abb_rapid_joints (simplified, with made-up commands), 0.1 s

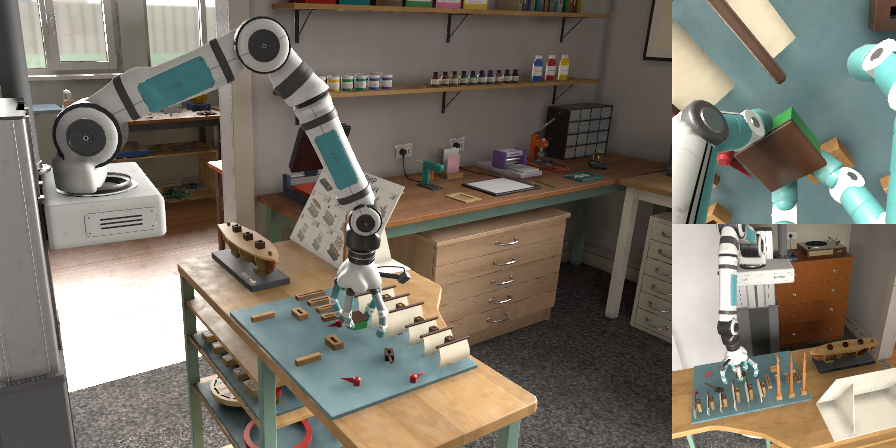R joints 15 57 97 12 28 152, 573 -109 66, 0 10 -99, -100 -4 0, 35, tips 0 -26 148, 69 -22 147, 14 21 148, -14 21 148, -62 -20 146. Torso joints 859. Base. Camera -27 -1207 703, 42 85 -31, 90 -44 2
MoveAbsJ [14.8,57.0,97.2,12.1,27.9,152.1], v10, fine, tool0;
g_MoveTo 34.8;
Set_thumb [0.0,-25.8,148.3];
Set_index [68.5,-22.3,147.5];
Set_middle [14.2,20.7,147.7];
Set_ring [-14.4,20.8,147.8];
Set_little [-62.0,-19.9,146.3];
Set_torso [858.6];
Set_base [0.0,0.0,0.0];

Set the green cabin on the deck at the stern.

MoveAbsJ [11.4,50.2,102.1,11.2,30.0,151.9], v400, fine, tool0;
g_MoveTo 18.8;
Set_thumb [0.0,-17.8,145.3];
Set_index [67.6,-21.9,148.0];
Set_middle [12.2,11.7,143.7];
Set_ring [-11.4,11.8,143.8];
Set_little [-62.1,-20.0,146.2];
